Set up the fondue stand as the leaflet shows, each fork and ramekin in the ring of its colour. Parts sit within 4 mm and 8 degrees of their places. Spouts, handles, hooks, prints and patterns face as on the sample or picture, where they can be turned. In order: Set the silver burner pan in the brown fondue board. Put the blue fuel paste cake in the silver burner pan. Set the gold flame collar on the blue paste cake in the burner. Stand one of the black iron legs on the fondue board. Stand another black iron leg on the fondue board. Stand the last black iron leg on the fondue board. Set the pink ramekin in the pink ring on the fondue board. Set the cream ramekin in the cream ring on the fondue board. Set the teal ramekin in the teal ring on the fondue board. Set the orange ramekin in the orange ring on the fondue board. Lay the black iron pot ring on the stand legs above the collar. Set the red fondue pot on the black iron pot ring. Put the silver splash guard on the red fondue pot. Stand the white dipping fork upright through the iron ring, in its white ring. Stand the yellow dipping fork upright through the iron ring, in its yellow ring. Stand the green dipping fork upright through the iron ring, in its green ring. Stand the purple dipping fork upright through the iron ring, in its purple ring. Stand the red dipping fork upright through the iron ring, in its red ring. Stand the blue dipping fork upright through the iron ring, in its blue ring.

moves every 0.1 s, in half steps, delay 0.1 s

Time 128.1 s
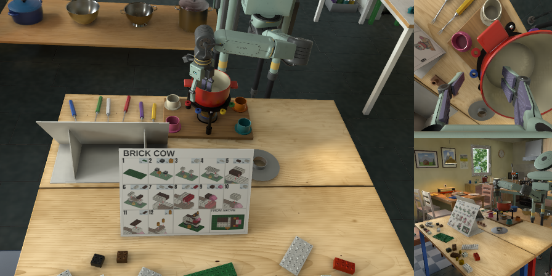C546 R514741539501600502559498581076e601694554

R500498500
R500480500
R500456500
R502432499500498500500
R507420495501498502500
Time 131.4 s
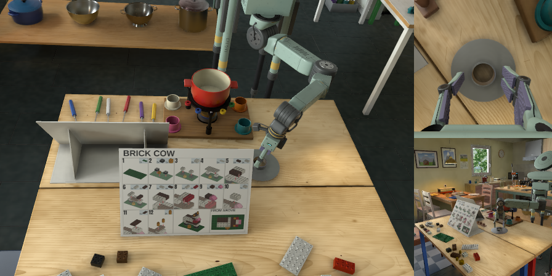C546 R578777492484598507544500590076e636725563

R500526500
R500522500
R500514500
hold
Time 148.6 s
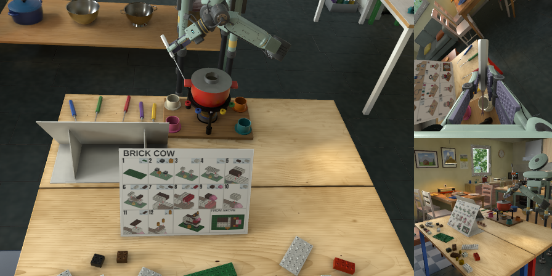C546 R485730598422560483522551583016e604743634

R592452486520488533500
R594452476522490532500
R592454470522490532500
R591458464522490532500
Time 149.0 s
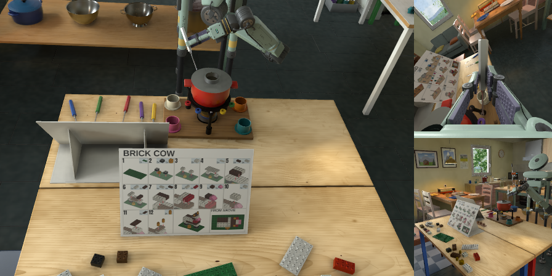C546 R504720596412543483503542591016e607757649

R590460462523492534500
R593468459523494534500
R591480458522494532500
R578508463521496528500
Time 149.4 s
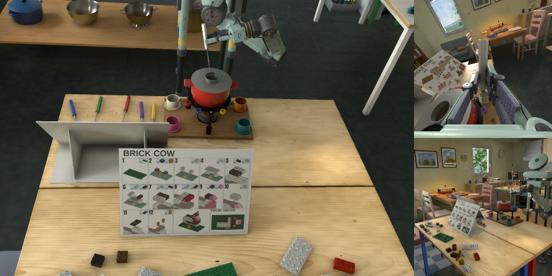C546 R522712588405525483490526596016e606764654

R557532472517498525500
R532544484512498519500
R512542493509498511500
R504526498
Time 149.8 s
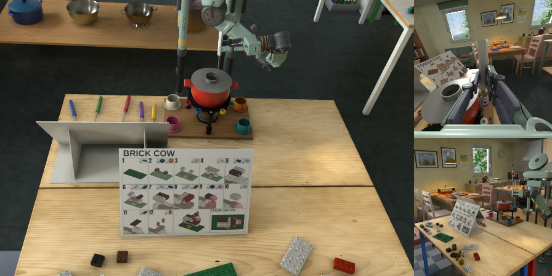C546 R535717582402509483484511598016e601774657

R500510500503500501500
hold
hold
R499502498
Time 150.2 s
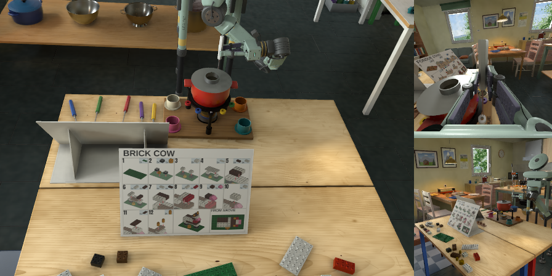C546 R535720582402507483483508598016e600777659

R498506496498500501500
R498508496
R499510498
R499512498
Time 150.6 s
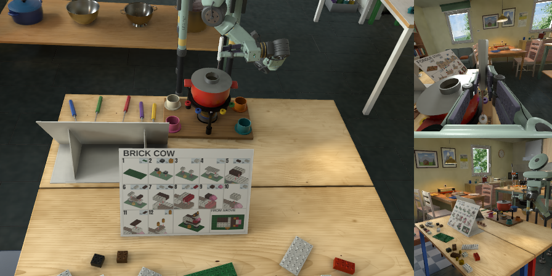C546 R535721582402507483483509598016e599778659

R499518498
R499524498
R501530497
R501536497
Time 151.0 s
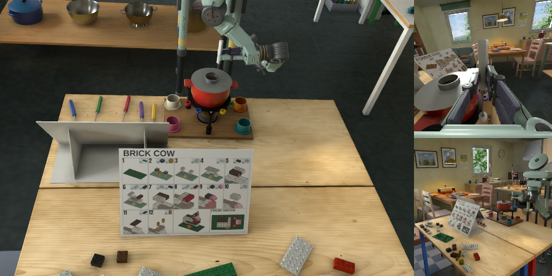C546 R535726581402507483483509598016e598781660

R500542496
R498548496
R498552496
R500550496
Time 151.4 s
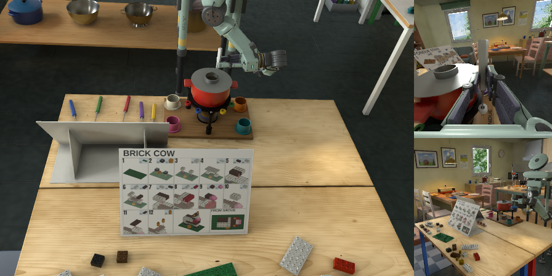C546 R535736581402506483483509598016e593788663

R500548496502500499500
R500542496504500500500
R500536494508500499500
R500528494510500498500
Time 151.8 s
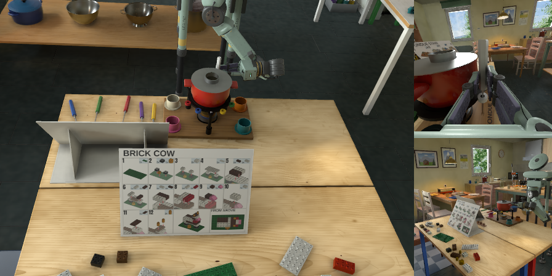C546 R535744580402506483483507598016e590791664

R500524496510500498500
R500520496509498501500
R501512497
R500506500502500499500
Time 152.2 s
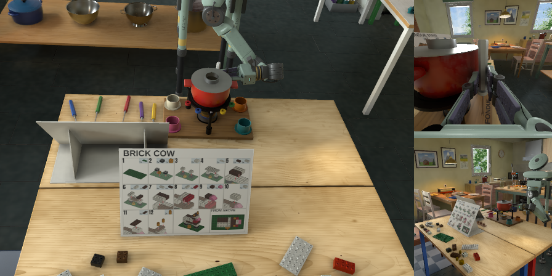C546 R535749579402508483483500598016e589793665

hold
R500500500
hold
Re509492505
Re526476515
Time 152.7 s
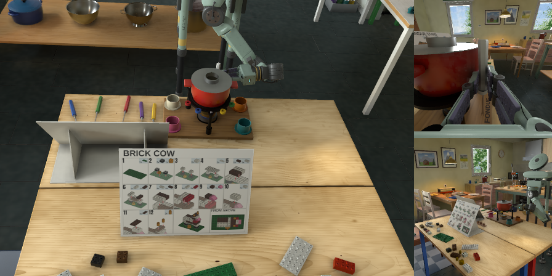C546 R535749579402508483483500599016e589793665

Re543460525
R500500500e552448530
Re554440530
Re550436527
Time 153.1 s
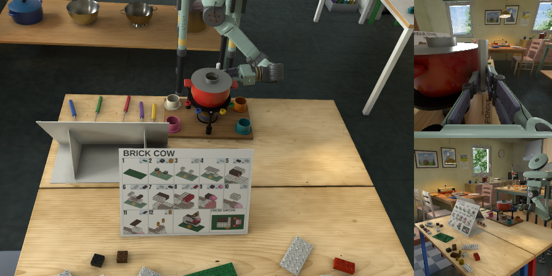C546 R535749579402508483483500599016e596785669

Re549432525
Re546430522
Re542428517
Re535432516
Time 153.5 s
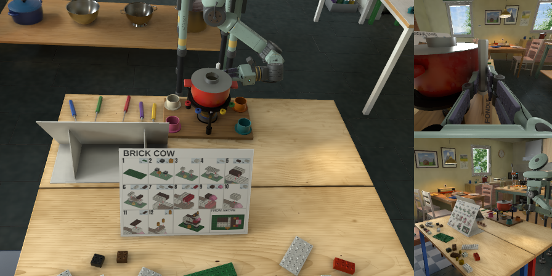C546 R535749579402508483483500599016e606772674

Re521454509
hold
hold
R500500500500500500510
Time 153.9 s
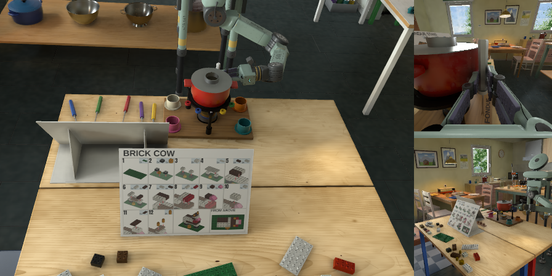C546 R535749579402508483483500599016e611762676

R500500500500500500505
hold
hold
hold
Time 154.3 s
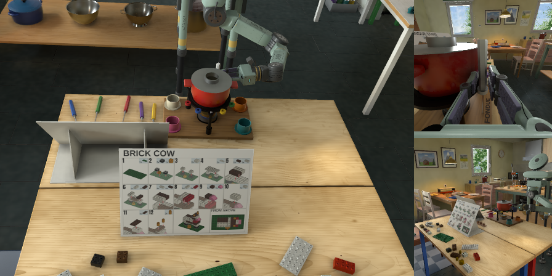C546 R535749579402508483483500599021e611763676

R512496502
R528490505497500499500
R534468508488500496500
R525436507474502494500
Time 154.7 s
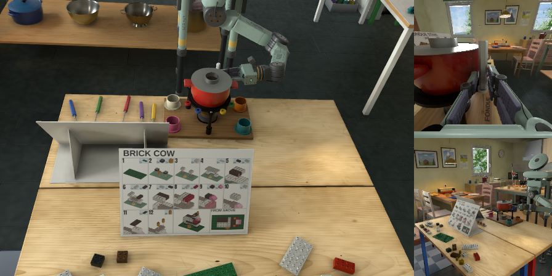C546 R539748579402508483483502598021e611762678

R509410507462504488500e514464486
R497400514458506483500e516452482
R476406525456506477500e514452488
R446428538455508475500e511462495
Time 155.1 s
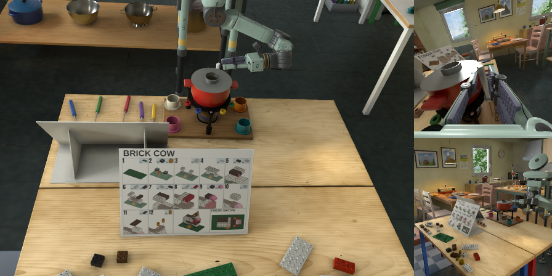C546 R541732581402512483486525596021e613756675

R423472543455510471500e507472497
R412514543458510468500e504484498
R407540541459514463500e505478491
R405552533461516458500
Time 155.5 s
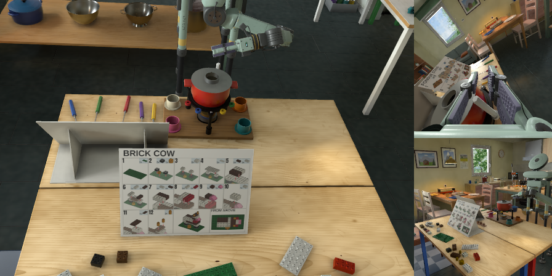C546 R527725589405528483501555583021e615749674

R403558523463518453500
R405558512463520448500
R410560498468524444500
R411562485471528441500
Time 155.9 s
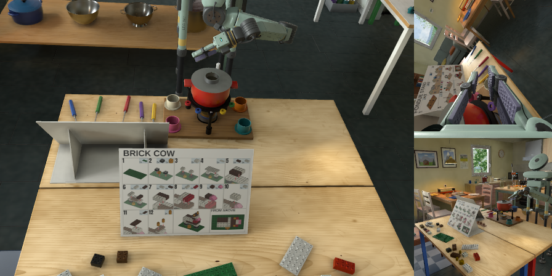C546 R507736594416552483531570564021e616737666

R416560470475530439500
R426558457478530438500
R435556449484532435500e387370359
R443550441488532436500e368396367
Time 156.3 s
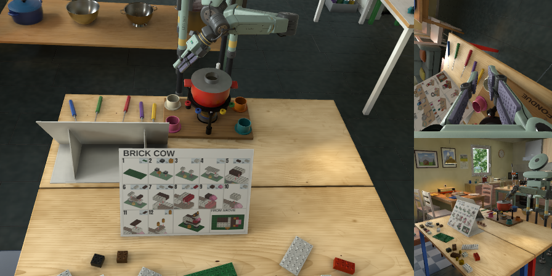C546 R490749589443581486572558539021e605711637

R453542439492530438500e363446375
R462536440495530441500e368490386
R471530447499524451500e385508412
R476526454500520459500e398500437
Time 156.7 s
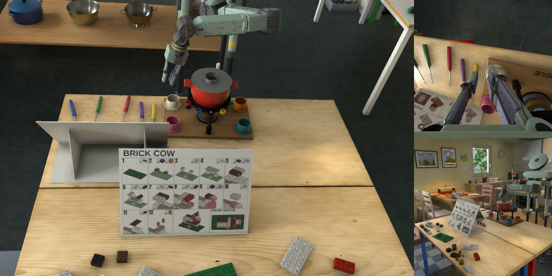C546 R479758578479597490596522517021e578698612

R477528449500512470500
R469536435499506483500
R465546426500502494500
R465552428
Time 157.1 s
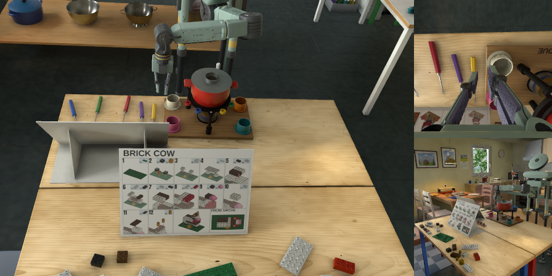C546 R474764566500600491600500506021e559699601

R472556443
R480556463
R492540482
R499520492
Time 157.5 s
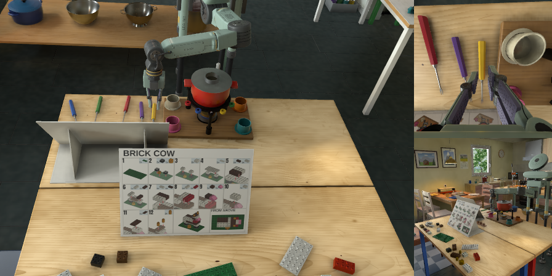C546 R468775555501600492600500506021e550707595

hold
hold
R499510503
R500520504
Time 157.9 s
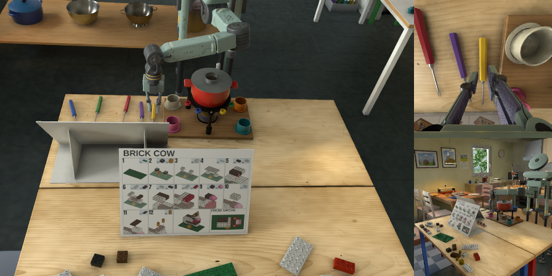C546 R467777554500600491600500506021e550708595

R500526504
R500526500
R500526500
R500522500
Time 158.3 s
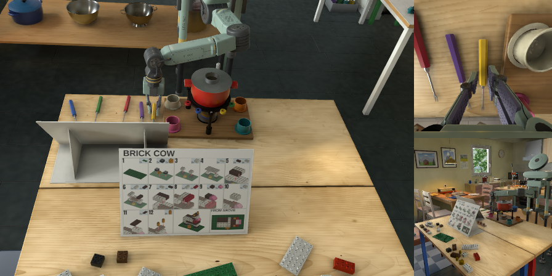C546 R467782554500600491600500506021e550710595

R500514500
hold
hold
hold
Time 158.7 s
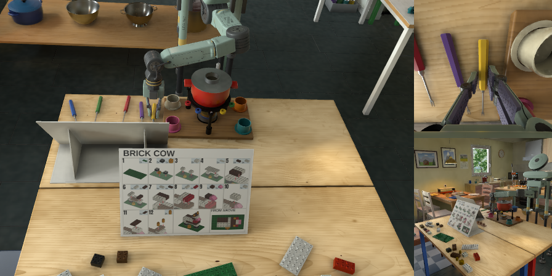C546 R467785554500600491600500506021e550712594

R500500500500500500479
hold
hold
hold
hold
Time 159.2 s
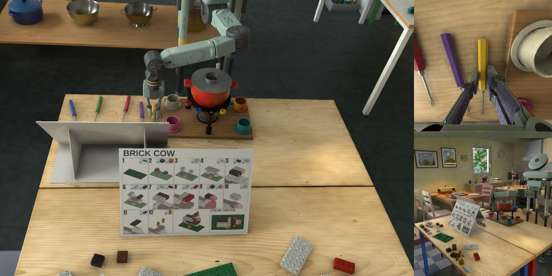C546 R467785554500600491600500506016e550712594

hold
hold
hold
R500490500499498503500
